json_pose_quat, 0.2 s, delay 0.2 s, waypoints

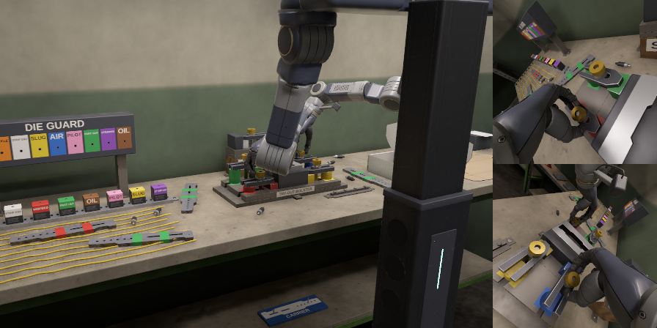R 559 -119 114, 0 0 -100, -18 98 0, 38, tips 15 20 124, 24 74 125, 6 73 125, -9 40 66, -21 39 60. L 452 106 97, 1 1 -100, -46 -89 -1, 38, tips 15 -20 124, 24 -73 125, 6 -74 125, -10 -40 66, -21 -40 59. Base. Camera -778 804 518, 85 -45 -27, -46 -89 1
{"right": {"position": [0.559, -0.119, 0.114], "rotation": [0.001, 0.090, -0.996, 0.001], "gripper": 0.038, "thumb": [0.015, 0.020, 0.124], "index": [0.024, 0.074, 0.125], "middle": [0.006, 0.073, 0.125], "ring": [-0.009, 0.040, 0.066], "little": [-0.021, 0.039, 0.060]}, "left": {"position": [0.452, 0.106, 0.097], "rotation": [0.003, -0.972, 0.235, -0.003], "gripper": 0.038, "thumb": [0.015, -0.020, 0.124], "index": [0.024, -0.073, 0.125], "middle": [0.006, -0.074, 0.125], "ring": [-0.010, -0.040, 0.066], "little": [-0.021, -0.040, 0.059]}, "base": [0.000, 0.000, 0.000]}

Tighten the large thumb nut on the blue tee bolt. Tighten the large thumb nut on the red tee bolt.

{"right": {"position": [0.561, -0.119, 0.112], "rotation": [0.002, 0.089, -0.996, 0.001], "gripper": 0.039, "middle": [0.006, 0.074, 0.125], "ring": [-0.010, 0.040, 0.065]}, "left": {"position": [0.455, 0.106, 0.095], "rotation": [0.002, -0.971, 0.239, 0.001], "ring": [-0.010, -0.040, 0.064]}}
